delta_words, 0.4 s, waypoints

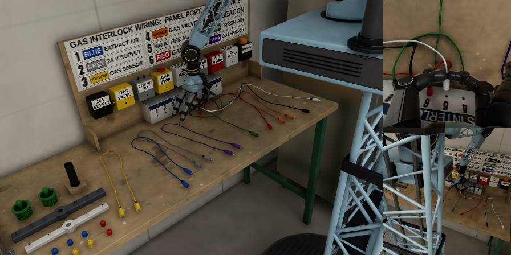R -26 722 1348, 6 100 5, -76 8 -65, 0, tips 0 -13 157, 30 126 155, 0 9 159, -30 126 155. Base. Camera 757, -5 53 85, 100 9 0

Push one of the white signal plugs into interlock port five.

R left 15 down 6 away 16 tipaway 0t500502499m500497498r500500500 B500500500
